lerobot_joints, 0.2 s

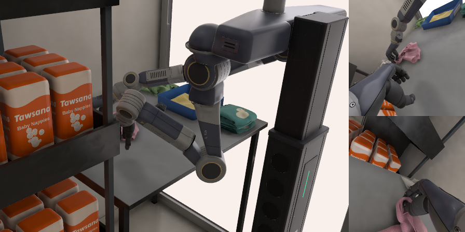R joints -24 63 -53 18 89 -29 -52, 613 239 839, 14 27 -95, 45 84 31, 0, tips 15 45 122, 21 58 126, 4 56 125, -12 53 122, -27 55 109. L joints 14 -3 31 126 43 -101 -53, 342 286 902, 9 -5 -99, -90 43 -11, 44, tips 15 -17 124, 21 -76 125, 4 -76 125, -13 -77 122, -28 -78 110. Torso joints 595. Base. Camera -556 1014 1560, 61 -66 -44, -71 -70 6
{"right_j1.pos": -24.3, "right_j2.pos": 63.1, "right_j3.pos": -52.7, "right_j4.pos": 18.1, "right_j5.pos": 89.2, "right_j6.pos": -28.6, "right_j7.pos": -51.7, "right_grip.pos": 0, "right_thumb_x.pos": 15.1, "right_thumb_y.pos": 45.0, "right_thumb_z.pos": 121.7, "right_index_x.pos": 21.2, "right_index_y.pos": 57.7, "right_index_z.pos": 125.7, "right_middle_x.pos": 4.0, "right_middle_y.pos": 55.6, "right_middle_z.pos": 124.8, "right_ring_x.pos": -12.4, "right_ring_y.pos": 52.9, "right_ring_z.pos": 121.9, "right_little_x.pos": -27.4, "right_little_y.pos": 54.8, "right_little_z.pos": 109.1, "left_j1.pos": 13.6, "left_j2.pos": -3.4, "left_j3.pos": 30.9, "left_j4.pos": 126.0, "left_j5.pos": 42.6, "left_j6.pos": -101.0, "left_j7.pos": -52.7, "left_grip.pos": 46, "left_thumb_x.pos": 15.0, "left_thumb_y.pos": -17.4, "left_thumb_z.pos": 124.3, "left_index_x.pos": 21.1, "left_index_y.pos": -76.2, "left_index_z.pos": 125.4, "left_middle_x.pos": 3.8, "left_middle_y.pos": -76.0, "left_middle_z.pos": 125.3, "left_ring_x.pos": -12.7, "left_ring_y.pos": -76.5, "left_ring_z.pos": 122.1, "left_little_x.pos": -27.9, "left_little_y.pos": -78.2, "left_little_z.pos": 109.6, "t1.pos": 594.8, "forward.pos": 0.0, "left.pos": 0.0, "turn_left.pos": 0.0}

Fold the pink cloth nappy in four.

{"right_j1.pos": -24.7, "right_j2.pos": 63.2, "right_j3.pos": -52.3, "right_j4.pos": 17.4, "right_j5.pos": 89.5, "right_j6.pos": -28.5, "right_j7.pos": -52.4, "right_grip.pos": 15, "right_thumb_x.pos": 15.1, "right_thumb_y.pos": 29.0, "right_thumb_z.pos": 124.8, "right_index_x.pos": 21.1, "right_index_y.pos": 64.1, "right_index_z.pos": 125.6, "right_middle_x.pos": 4.1, "right_middle_y.pos": 64.2, "right_middle_z.pos": 125.2, "right_ring_x.pos": -12.4, "right_ring_y.pos": 62.7, "right_ring_z.pos": 121.4, "right_little_x.pos": -27.4, "right_little_y.pos": 62.8, "right_little_z.pos": 109.1, "left_j1.pos": 13.6, "left_j2.pos": -3.4, "left_j3.pos": 30.9, "left_j4.pos": 126.0, "left_j5.pos": 42.6, "left_j6.pos": -100.9, "left_j7.pos": -52.7, "left_grip.pos": 46, "left_thumb_x.pos": 15.1, "left_thumb_y.pos": -17.0, "left_thumb_z.pos": 124.3, "left_index_x.pos": 21.1, "left_index_y.pos": -76.3, "left_index_z.pos": 125.4, "left_middle_x.pos": 3.8, "left_middle_y.pos": -76.6, "left_middle_z.pos": 125.3, "left_ring_x.pos": -12.7, "left_ring_y.pos": -76.7, "left_ring_z.pos": 122.1, "left_little_x.pos": -27.8, "left_little_y.pos": -78.4, "left_little_z.pos": 109.5, "t1.pos": 594.8, "forward.pos": 0.0, "left.pos": 0.0, "turn_left.pos": 0.0}
